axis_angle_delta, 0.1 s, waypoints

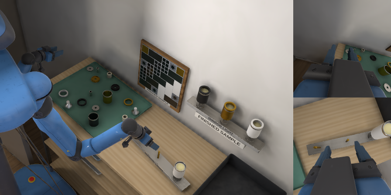R 471 -529 149, 51 -23 -83, -20 -97 14, 78. L 518 272 233, 94 12 -32, 13 -99 0, 42. Base. Camera -368 -1126 1573, 54 42 -73, 68 -73 8

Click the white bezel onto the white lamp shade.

right position: -0.2 8.3 -0.7; rotation: -0.06 -0.17 0.98 8.4
left position: 0.0 0.0 0.0
base: 0.0 0.0 0.0
